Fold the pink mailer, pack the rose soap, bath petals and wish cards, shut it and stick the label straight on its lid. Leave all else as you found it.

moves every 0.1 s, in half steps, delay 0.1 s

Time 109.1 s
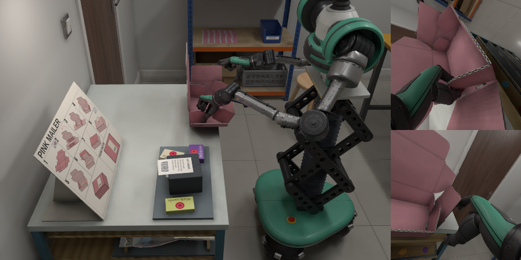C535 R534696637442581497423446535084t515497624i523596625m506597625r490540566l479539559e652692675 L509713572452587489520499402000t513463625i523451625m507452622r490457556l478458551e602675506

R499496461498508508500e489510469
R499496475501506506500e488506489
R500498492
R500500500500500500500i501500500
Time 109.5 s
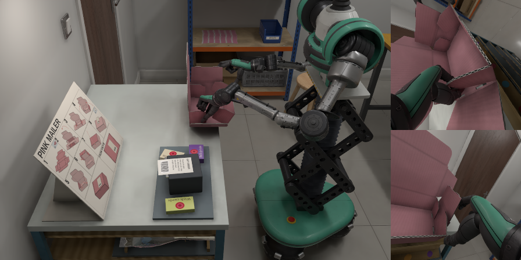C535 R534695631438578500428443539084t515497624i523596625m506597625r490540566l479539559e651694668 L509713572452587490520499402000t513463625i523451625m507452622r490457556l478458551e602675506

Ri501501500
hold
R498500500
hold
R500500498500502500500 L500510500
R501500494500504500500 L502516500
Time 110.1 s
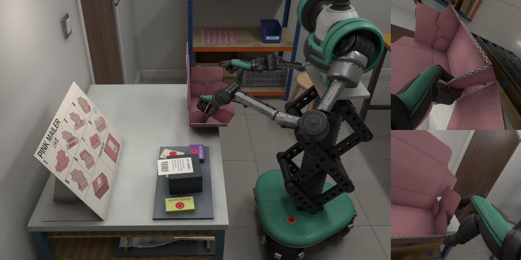C535 R534695631438578500428443539085t515497624i524597625m506597625r490540566l479539559e651694668 L509713572452587489520499402000t513463625i523451625m507452622r490457556l478458551e602675506

R502500490500506502500 L504522501500502500500
R501500488502506502500e491502494 L504526499
R492502488502498502500i499500500e483502511 L506528499500500500500
R477502491499488506500e480500526 L506534499500500500500
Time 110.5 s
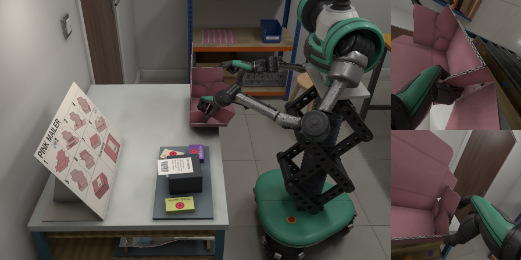C535 R535695629437578502430442542085t515497624i524597625m506597625r490540566l479539559e651694666 L509714572450586490519500402000t512463624i523451625m506452621r490457556l478458551e603676505

R464504494496480507500 L508536502t508461480m498510495
R461504493496476507500
R461504491497474505500
R465504490499472504500t501501501 L506534499
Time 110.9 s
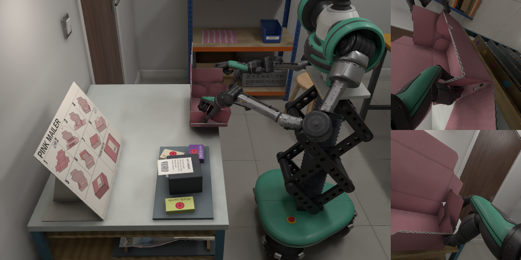C535 R528695627434574490427439531086t514496624i522597625m506597625r490540566l479539559e645694674 L509715573448585490520501402000t511463624i523452625m508452622r490457556l478458551e604676505

R474504490502468500500i502499500
R482502490505466497500
R484500488510466492500t502503501
R483502484516470485500
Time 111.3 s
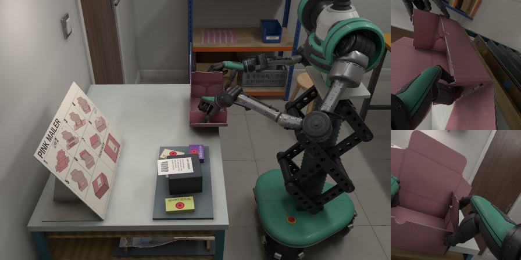C535 R525695625437575479422439514086t515495624i522596625m506597625r490540566l479539559e640691683 L509715573448585490520501402000t511463624i523452625m508452622r490457556l478458551e604676505

R484504482521478478500i503501501
R484508482524484475500t501504501
R486510482527490471500t501502501i502498501
R487512487527498471500t500507501i501495500m500497500r500500499
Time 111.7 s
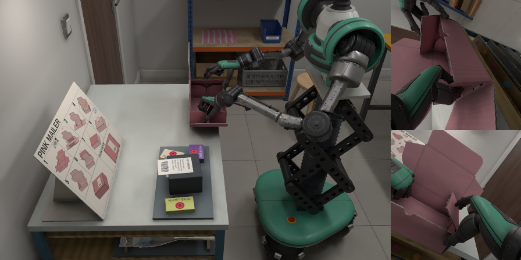C535 R523697622451586483414450494087t515495625i524597626m506597625r490540566l479539559e627687692 L509715573448585490520501402000t511463624i523452625m508452622r490457556l478458551e604676505

R488516489527504469500t500508501i500495500m500496500r500500497l500501498
R487524493528506467500m500497500l500500498
R490522498523504472500t501507501m500498500r500500497l500500497e449498472
R494518501i499496500r500500497l500500498e472496488
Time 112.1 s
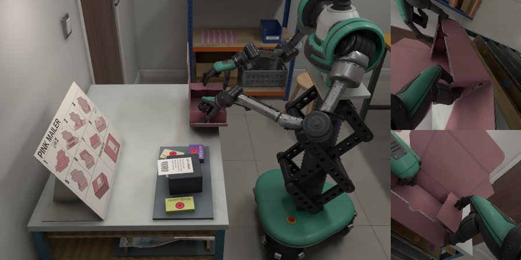C535 R522699621469595501406469489082t514497625i524594626m506594625r491540564l479539557e615686687 L509714572448585490520501402000t511463624i523452625m508452622r490457556l478458551e604676505

R496516501504502493500t501507501l501501498
R495514503501502494500t501505501i500498500r499501498l501501498
Rt501503500i500499500m500499501l500501498
Rt501502500l500501500
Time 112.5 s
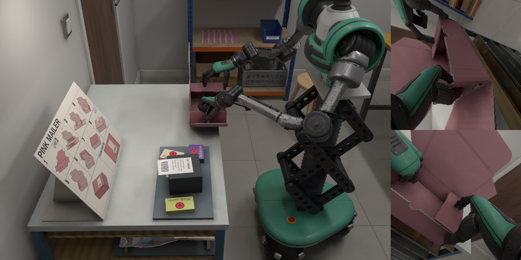C535 R522699621471596504405472488081t515498625i524593625m506594625r490541561l479540554e611686685 L509715572448585490520501402000t511463624i523452625m508452622r490457556l478458551e604676505

R497514503501494494500t500501500i500500501m500500501r500500501l500500501
R503514507504480493500r500500502l500499502
R506514510505470489500t500501500r500500502l500499502
R508514510505466489500i500499500r500500502
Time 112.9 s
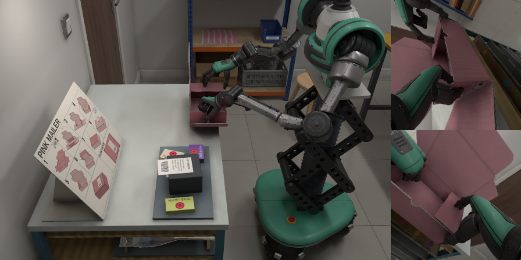C535 R523699622472596503406473480083t515498625i524595626m505596625r490541562l478540556e612685688 L509715572448585490520501402000t511463624i523452625m508452622r490457556l478458551e604676505

R506514508504466491500t500504501i500497500m501497501
R501514506504468493500t500499500i500499500m502498501r500500502l500500502
R492514506502468492500t500502500r500500503l501499503
R488514508502468492500t499510501i500495501m501493501r500500501l501500501
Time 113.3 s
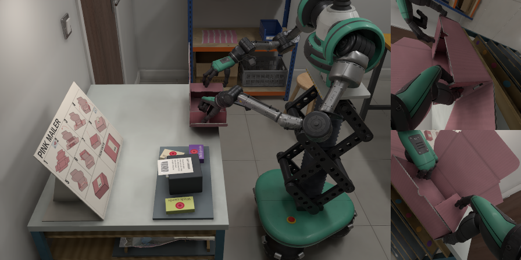C535 R524699623474596499412476458085t516498625i523597625m505598625r490541564l478540558e612680696 L509715572448585490520501402000t511463624i523452625m508452622r490457556l478458551e604676505

R488514508501468494500t499523500i500489501m501488500r500500497l501500498
R488516508501468494500t501530499i500485501m501485500r500500497
R487516505501468494500t502531496i500482501m501482499r500500497l501500497
R487516503501468494500t502518498i500486501m501487500r500500497
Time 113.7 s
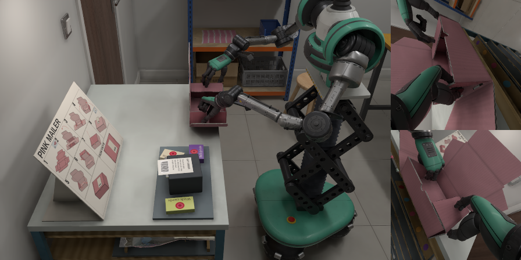C535 R521699625475597494424476440059t514518625i523592626m505591625r490540562l479539556e610674702 L509715572448585490520501402000t511463624i523452625m508452622r490457556l478458551e604676505

R487518503499468496500t503510499i500489501m501491500r500500498l500500499
R484514500498470498500t503496500i500499499m500499500r500500501l500500501
R482512500498470498500t501486500i501503499m500501501l500500504
R482512500498470498500t500483500i501505499m500504502r500500502
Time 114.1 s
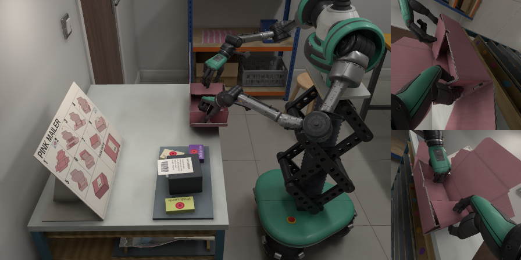C535 R519700625477596487439475425044t515523625i523581626m506582624r490540561l479539556e607669705 L509714572448585490520501402000t511463624i523452625m508452622r490457556l478458551e604676505

R483512502498470498500t500491499i501500499m501499501r500500502l500500502
R486512499496472499500t500497500m501498501r500500502l500500502
R486512497494472499500t500503500i500496500m500495501r500500503l500500501 L504532501
R489512495494474499500t500506500i499498500m500499500 L502526500
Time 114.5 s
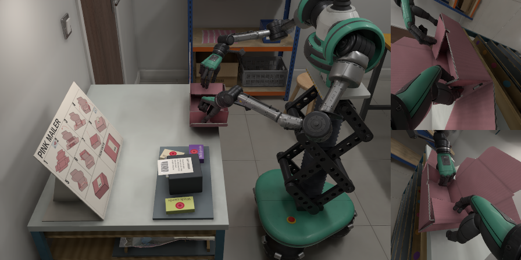C535 R516700625479596480456473415056t515511624i524582625m507582625r490540564l479539559e603667705 L509714572448585490520501402000t511463624i523452625m508452622r490457556l478458551e604676505

R489512495497474497500t501515498i499494500m500495499r500500499l500500498 L500520500
R489512493497472497500t502528494i499488498m500489497r500500497 L498514500
R491510494500472500500t502526494i499487498m500487498l501500497 L496508499499502496500
R497512493507472506500t502523494i499487498m499487498r500500497 L494502501
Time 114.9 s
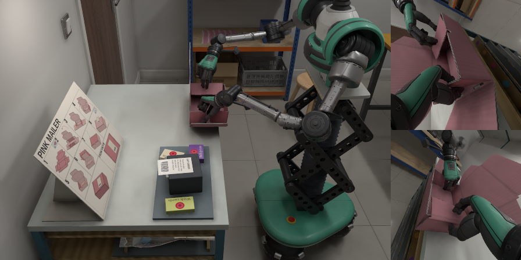C535 R514701624484595473472470409033t516527623i523573624m507576623r490540563l478539558e599668701 L509714572450586490520500402000t512463624i523451625m508451622r490457556l478458551e604676505

R502510490514472509500t500510498i500496500m499493499r500500497l501501498 L494500501
R507512489518472510500t499506499m500495500r500500497l501501498
R507512489522476511500t498503499m500498500r500500497l500500498
R506516491526486512500t498501500i501501500m500501501l500500498
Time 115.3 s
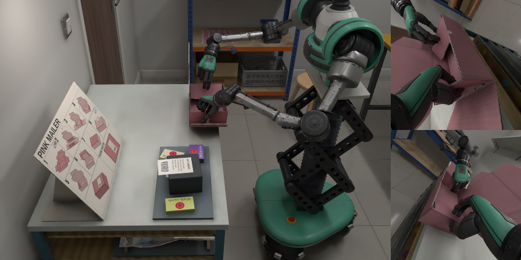C535 R514702624481596479492477403022t517531622i523569624m506569623r490540560l479540555e595667698 L509714572450586490519499402000t513463625i523451625m508451622r490457556l478458551e603675505

R506520491528494512500t498505499i501499500m500500501r500501498l500500498
R505520495529498515500l500501498
R505520497530498513500t501509498i500495500m500497500r499502500l500501499
R504520499531500509500t501510498m500495499l500500501
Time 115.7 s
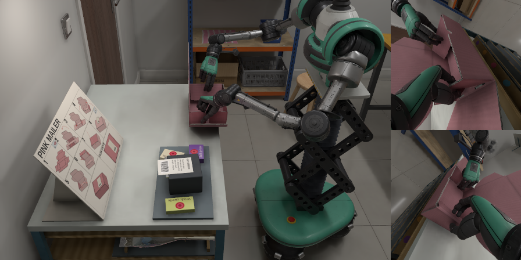C535 R514703624472596496497495400023t514531623i523569624m506569624r491541558l479541552e593665698 L509714572450586490519500402000t513463625i523451625m508451622r490457556l478458551e603675505

R502518498530500505500t502510498i499495500m500495499r500500502 Lt506462480
R502516500526500502500t502511497i499495499m500495499
R502514502519498498500t503512497i500494499m500495499r500500501
R501512504513500497500t503513496i500494499m500495499
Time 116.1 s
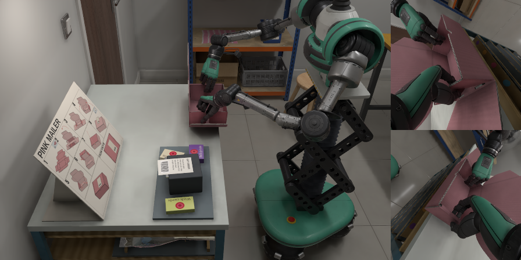C535 R514705624468594514496513401015t514535622i523565624m506564623r490541560l478540554e590664697 L509714572450586490519500402000t513463624i523451625m508451622r490457556l478458551e603675505

R501512506507500495500t503514496
Rt503515495i499493498m500493498 L500504502
R502514509500500498500t503516494i499492498r500500499
R502512511493500503500t503517494m500492498
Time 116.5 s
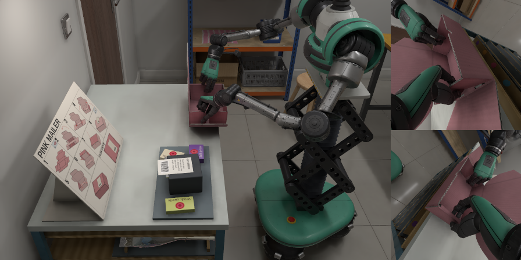C535 R514705625469594516497516401015t515535623i523565624m506565624r490542560l478540554e589663696 L509713572450586490519500402000t513463624i523451625m508451622r490457556l478458551e603675505

R502510511487500505500
R502510509482500506500t503518493i499491498m500491497
R502510509487500505500t504520492i499488497m499488495l500501499
R501510504493500503500
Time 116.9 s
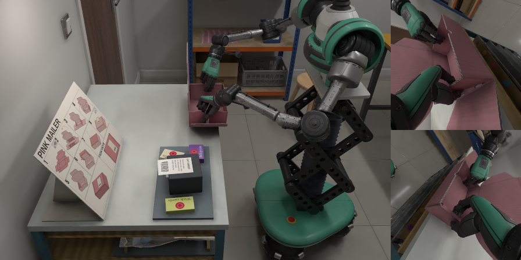C535 R515705626466594506496505400013t515537622i523565625m506565624r490542559l478540554e593664699 L509713572450586490519500402000t513463624i523451625m508451622r490457556l478458551e603675505

Rt505521492i498486496m499487495r500501499 Lt505462480
Rt505523491i498486496m500486495
Rt505524489i498485495m500486494r500501499
Rt505525488m499485493
R502510502t505526488i498484495m499485493r500500499l500500499
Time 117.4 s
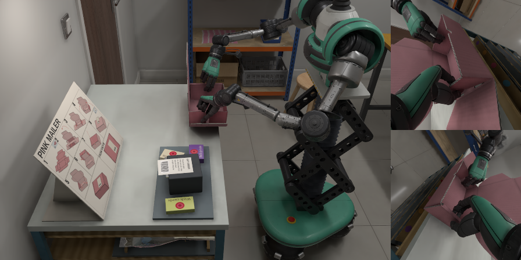C535 R514705626465593504496503400012t515537622i524564625m506564625r490543558l478541553e594664700 L509713572450586490519500402000t512463624i523451625m508451622r490457556l478458551e603675505

R502510500509500496500t506527488m499484493
R500510498520500492500t506528486i497484494r500500499
R500510498523500491500
R500510500t506531485i498483494m500484492
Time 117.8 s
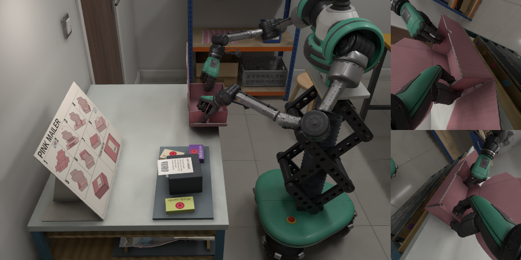C535 R515704626467594511497510401012t515536623i523563625m506563624r490542557l478541552e592664699 L509713572450586490519500402000t512463624i523451625m508451622r490457556l478458551e603675505

hold
R501510504
R503510505498500500500
R505510507487500505500
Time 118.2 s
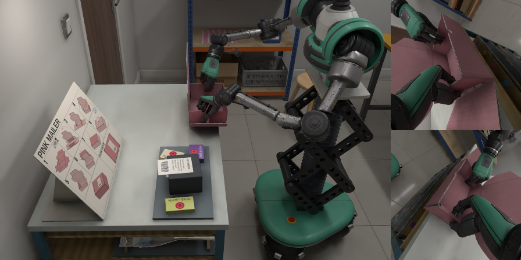C535 R514704625468594513497512401012t516535623i524563625m507563624r490542557l478541552e590663697 L509713572450586490519500402000t512463624i523451625m508451622r490457556l478458551e603675505

R504508509480500508500
R502506509479500510500
R501506506484500507500
R502506502
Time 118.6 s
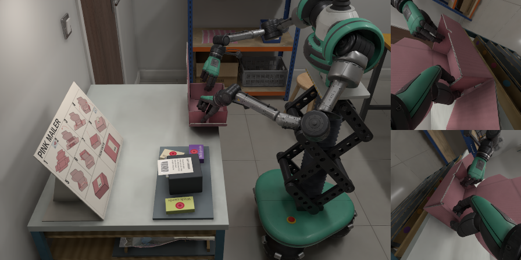C535 R515704626462593498496497400011t516538623i525563625m507563624r490542557l478541552e597665702 L509713572450586490519500402000t512463624i523451625m508451622r490457556l478458551e603675505

hold
hold
R500506498512500494500 Lt505463481m497512493
R499504496521500490500
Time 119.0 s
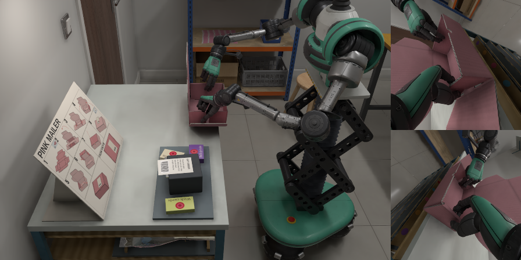C535 R515704626463593500496498400011t516538623i525563625m507563624r490542557l478541552e596665702 L509713572450586490519500402000t512463624i523451625m507451623r490457556l478458551e603675505

R499504494525500489500
R499506496525500489500 Lm499513492
R500506498518500492500t506531484r499501499l500501499
hold
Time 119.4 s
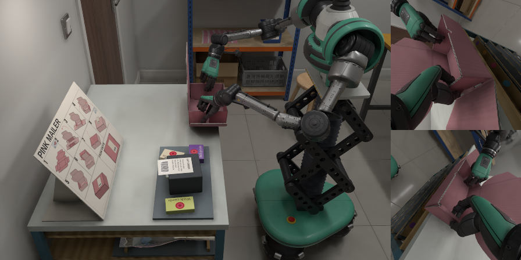C535 R514704626468594513496512401012t517536623i524563625m507562623r490543557l478541552e591663698 L509713572450586490519500402000t511463624i523451625m505451622r490457556l478458551e603675505

hold
R502506502500500500500
R503506503491500504500
R503506505480500508500e527502525
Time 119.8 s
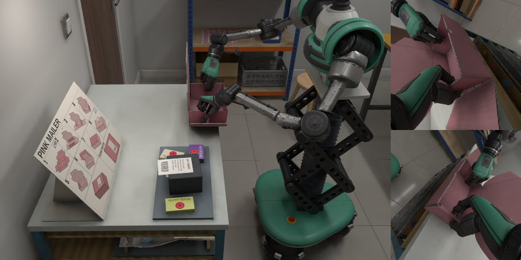C535 R514704626468594512497512401012t517536623i524563625m507562623r489543556l478542551e590663697 L509713572450586490519500402000t511463624i523451625m505451622r490457556l478458551e603675505

R503504507477500509500
R501502506482500508500
R502502502488500506500
R500502500
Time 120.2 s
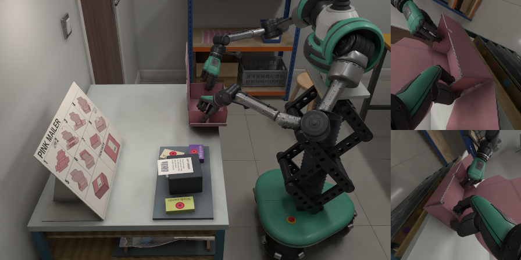C535 R515704626462593498497496400009t516538623i524563625m507562624r489543556l478542551e597664703 L509713572450586490519500402000t511463624i523451625m505451622r490457556l478458551e603675505

hold
hold
R501504496513500499500
R499508494525500499500
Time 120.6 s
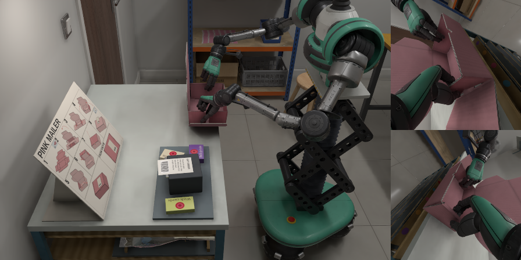C535 R515704626462593500497499400009t516538623i524562625m507562623r489543556l478542551e596664702 L509713572450586490519500402000t511463624i523451625m505451622r490457556l478458551e603675505

R500510492531500501500
R501514494529500500500
R500514498518502500500
Rt506532483i497486495m498487495
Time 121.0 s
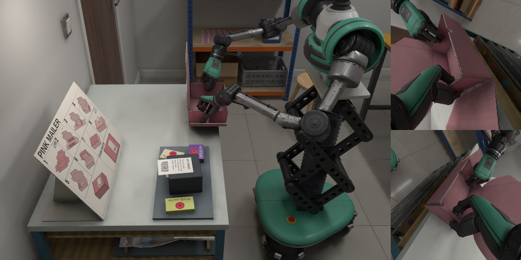C535 R515704626461591515497515401010t517535623i524561624m507560622r489543556l478542551e592663700 L509713572450586490519500402000t511463624i523451625m505451622r490457556l478458551e603675505

hold
R500512502500500498500 Lt505463481m499514491
R499512504491500504500t507533483i498487495m500489496
R501510506482500508500
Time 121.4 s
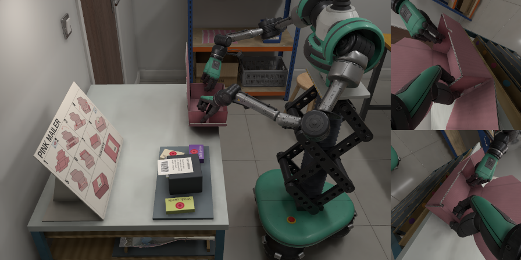C535 R515704626461591515497515401010t516535623i523561624m505560622r489543556l478542551e592663699 L509713572450586490519500402000t511463624i523451625m506451622r490457556l478458551e603675505

R500508508477502509500 Lm499513492
R499508506480502508500
R499508504
Rt507531484m499487494
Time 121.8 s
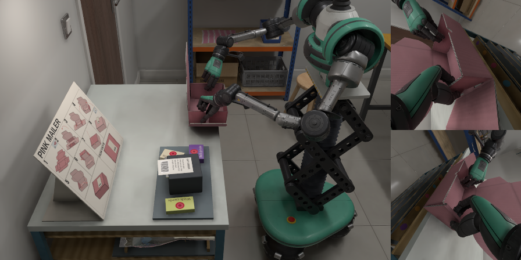C535 R515705626455589502496500400009t516537623i523561624m507561623r489543556l478542551e597664703 L509713572450586490519500402000t511463624i523451625m505451622r490457556l478458551e603675505

R498506500500500500500
Lt505463481i494519490m499514491
hold
hold
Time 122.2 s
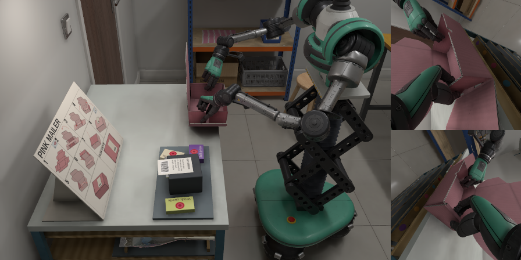C535 R515705626455589501496499400009t516537622i523561624m506561623r489543556l478542551e598664704 L509713572450586490519500402000t511463624i524452625m506451622r490457556l478458551e603675505

R497506497507502489500 Lm498512493
R495504497515500479500
R495504495518500473500
R495502495518500475500
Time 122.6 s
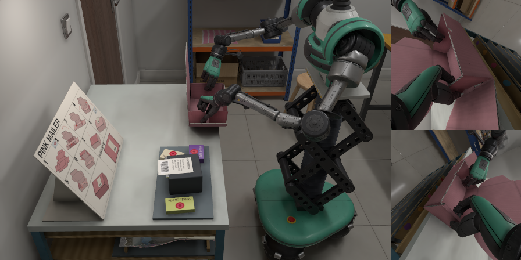C535 R515704626463593507497506400009t517537623i523561624m506561623r489543556l478542551e595663702 L509713572450586490519500402000t511463624i524452625m507451622r490457556l478458551e603675505

R497504497512502482500
hold
hold
R502504502500500500500
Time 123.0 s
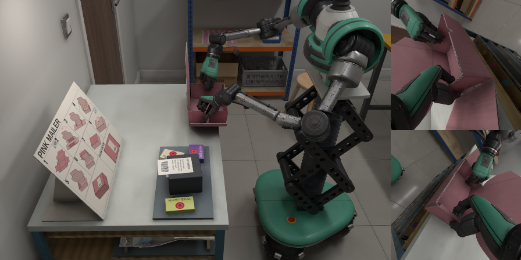C535 R514704626472595513497512401009t517536623i523561624m506560622r489543556l478542551e589662697 L509713572450586490519500402000t511463624i524452625m507451622r490457556l478458551e603675505

R501504504489500504500
R501502506480500508500
R501500506477502509500t505532483m499489495
R501500504480502508500
